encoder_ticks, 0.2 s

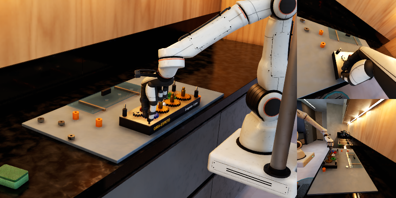R joints -45 -6 129 -63 71 88, 439 191 98, 0 0 -100, 77 -64 0, 7, tips 21 50 177, 34 79 178, 9 79 178, -14 61 80, -31 60 72. Torso joints 526. Base. Camera -362 1471 736, 50 -79 -36, -83 -55 5
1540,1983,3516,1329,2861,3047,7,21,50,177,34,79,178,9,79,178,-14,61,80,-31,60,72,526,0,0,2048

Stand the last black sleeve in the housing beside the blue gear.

1541,1994,3525,1326,2842,3070,0,21,60,174,33,74,176,9,73,176,-15,61,79,-31,59,73,526,0,0,2048
